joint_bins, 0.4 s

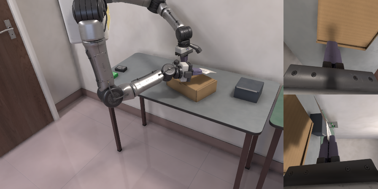R joints -1 6 -26 99 -51 -24 -38, 528 -100 154, 99 11 -13, 12 9 99, 0. L joints 70 24 -102 92 68 -72 15, 491 78 133, 3 2 -100, -85 -52 -3, 0. Torso joints 431. Camera 197 -1150 753, 1 83 -56, 99 -7 -9

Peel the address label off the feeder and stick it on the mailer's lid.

92 87 135 133 52 136 156 0 128 128 128 127 128 128 128 1 128
